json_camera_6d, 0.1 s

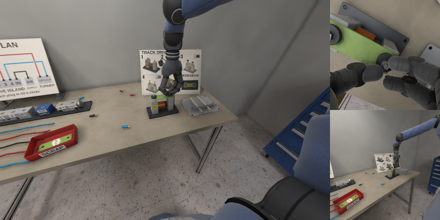R 32 -91 596, 0 76 65, 74 -43 51, 3, tips 0 -14 159, 15 14 161, -15 8 159. Base. Head -14 40. Camera 433, 0 -76 -64
{"arm": {"position": [0.032, -0.091, 0.596], "rotation": [-0.670, -0.481, 0.566, 0.742, -0.435, 0.510], "gripper": 0.003, "thumb": [0.000, -0.014, 0.159], "index": [0.015, 0.014, 0.161], "middle": [-0.015, 0.008, 0.159]}, "base": [0.000, 0.000, 0.000], "head": [-0.246, 0.697]}

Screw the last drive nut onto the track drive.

{"arm": {"position": [0.031, -0.090, 0.596], "rotation": [-0.376, -0.599, 0.707, 0.927, -0.244, 0.285], "gripper": 0.000, "thumb": [0.000, -0.009, 0.155], "index": [0.015, 0.007, 0.158], "middle": [-0.015, 0.007, 0.157]}, "base": [0.000, 0.000, 0.000], "head": [-0.245, 0.697]}
